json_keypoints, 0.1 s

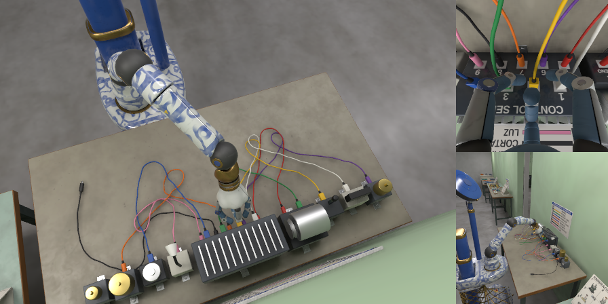R 689 199 99, 54 0 -84, 42 87 27, 34, tips 0 -20 142, 30 17 146, 17 -10 96. Base. Camera 857 83 1086, -37 15 -92, 34 94 2
{"arm": {"points": [623.6, 199.8, 200.2, 677.5, 175.9, 92.1, 700.3, 223.0, 106.8], "thumb": [0.0, -20.4, 141.9], "index": [30.1, 17.5, 146.1], "middle": [17.5, -10.4, 95.6]}, "base": [0.0, 0.0, 0.000]}

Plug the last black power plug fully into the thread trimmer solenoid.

{"arm": {"points": [619.3, 199.8, 206.9, 673.0, 175.7, 98.8, 696.0, 223.0, 113.5], "thumb": [0.0, -21.1, 141.8], "index": [30.2, 17.3, 146.5], "middle": [17.5, -10.5, 95.4]}, "base": [0.2, 0.0, 0.000]}
